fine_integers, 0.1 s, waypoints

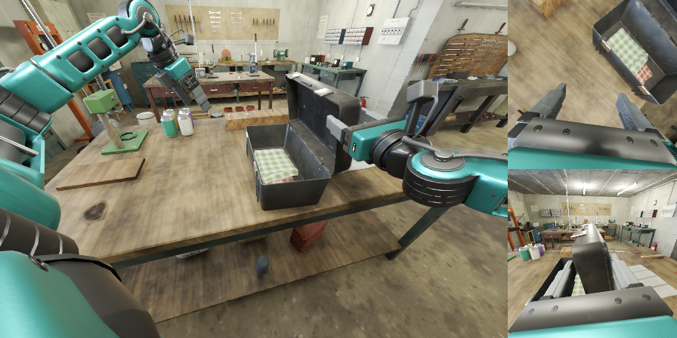R 546 53 293, 79 61 0, 60 -78 19, 64. L 484 470 283, 41 -9 -91, -21 -98 0, 93. Camera 114 44 439, 68 40 -61, 51 -86 0
54609,5253,29348,-18398,-8325,-19577,6403,48417,46972,28310,30077,-3149,6685,9288

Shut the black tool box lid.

51506,9231,28472,-18016,-11682,-21253,6384,48398,46967,28336,30046,-3289,6649,9288
